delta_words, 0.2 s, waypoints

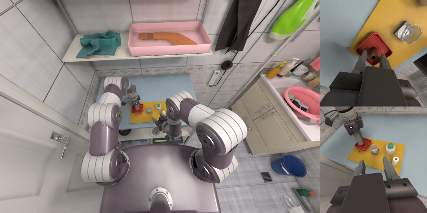R -20 751 377, -46 52 72, 85 1 53, 54. L -200 839 521, 0 100 -1, 54 -1 -84, 40. Base. Camera 1715, 0 85 53, 100 0 0

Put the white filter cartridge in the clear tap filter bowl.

R right 0 L right 1 up 10 tipaway 0 B500500500
